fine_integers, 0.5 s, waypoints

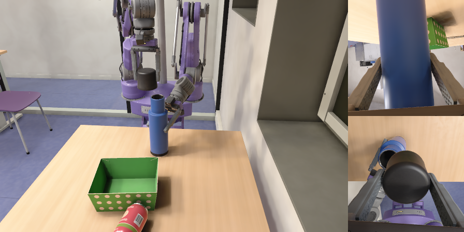R 492 23 327, 0 0 -100, -9 -100 0, 72. L 505 58 126, 81 -41 -42, 45 89 0, 73. Camera 1368 196 634, -88 -7 -47, -8 100 0
49249,2270,32709,31380,-1342,-73,7185,50457,5765,12591,4703,19639,-3003,7271

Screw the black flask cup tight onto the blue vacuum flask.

49998,5911,29814,31381,2654,-82,6211,50491,5822,12523,4704,19692,-2976,6279
